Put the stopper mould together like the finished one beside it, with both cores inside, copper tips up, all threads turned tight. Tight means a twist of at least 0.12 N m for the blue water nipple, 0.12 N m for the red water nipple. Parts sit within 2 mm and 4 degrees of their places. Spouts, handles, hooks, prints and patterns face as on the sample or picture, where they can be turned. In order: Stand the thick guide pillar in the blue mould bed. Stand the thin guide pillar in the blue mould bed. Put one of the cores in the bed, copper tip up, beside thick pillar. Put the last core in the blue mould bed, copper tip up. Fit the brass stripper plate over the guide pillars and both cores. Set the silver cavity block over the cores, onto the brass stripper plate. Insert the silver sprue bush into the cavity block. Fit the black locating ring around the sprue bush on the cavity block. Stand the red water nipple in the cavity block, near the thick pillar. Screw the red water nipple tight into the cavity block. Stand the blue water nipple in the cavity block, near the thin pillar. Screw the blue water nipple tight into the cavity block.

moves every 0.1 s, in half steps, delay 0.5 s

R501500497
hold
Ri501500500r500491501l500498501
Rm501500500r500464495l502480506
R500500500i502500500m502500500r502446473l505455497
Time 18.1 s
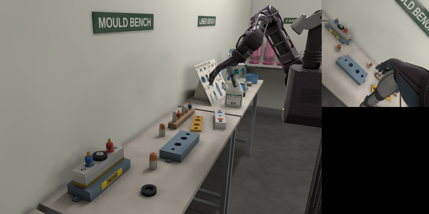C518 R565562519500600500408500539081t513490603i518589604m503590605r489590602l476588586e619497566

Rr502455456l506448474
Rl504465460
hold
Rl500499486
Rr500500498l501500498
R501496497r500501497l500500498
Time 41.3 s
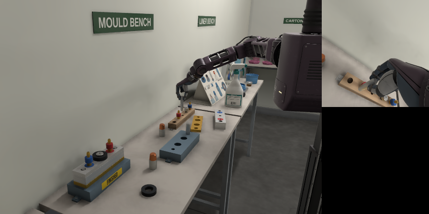C518 R527598585500600500419500558009t513525605i520548605m506546606r492535549l482535544e609529568

R481504385
R481504385
R481502385
R483502385e416504469
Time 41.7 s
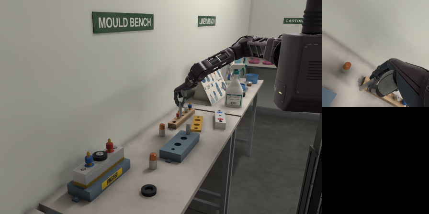C518 R524599562500600500419500558008t513525605i520548605m505545605r492535549l482535544e604528568

R483504385e412504462
R482504384498498501500e405498450
R482506384e397484436
R483512393e400476428
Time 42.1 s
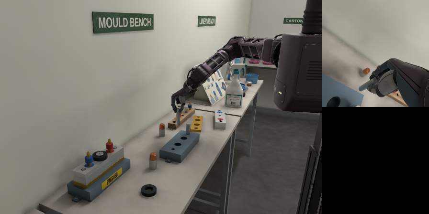C518 R520600539500600500419500558008t513525605i520548605m505545605r492535549l482535544e591529565

R485526409e408480423
R492534438e433492434
R496534468e459498456
R499526487500500500500e484510479
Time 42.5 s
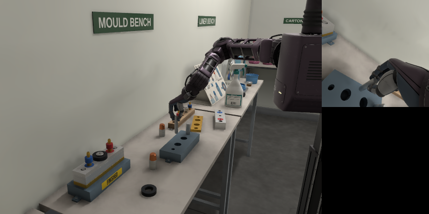C518 R516601514500600499418500558008t513525605i520548605m505545605r492535549l482535544e567529554

Re493506492
hold
hold
hold
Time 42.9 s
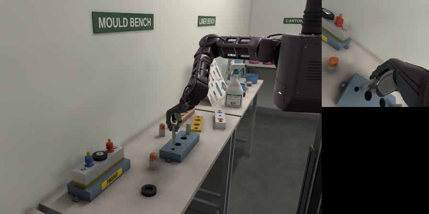C518 R514606501500600500418500558008t513525605i520548605m505545605r492535549l482535544e555526543

hold
hold
hold
R504498500
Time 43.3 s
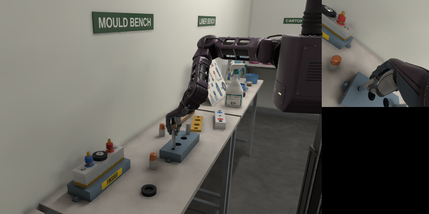C518 R513609500500600500418500558008t513525605i520548605m505545605r492535549l482535544e552527540

hold
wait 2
R501506502500500504500
R502512503499500507500
R504514502
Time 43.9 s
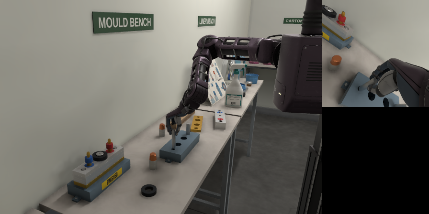C518 R514609501500600499418500558008t513525605i520548605m505545605r492535549l482535544e552527540

R503514501
R502514499
R502516499
R502512499t499508498i499494498m500499500r500500499l500500499
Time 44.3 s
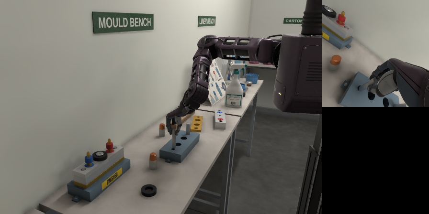C518 R514610501498600499418499558008t513525605i520548605m505545605r492535549l482535544e553528541

hold
Rt502507498m501502502
hold
hold
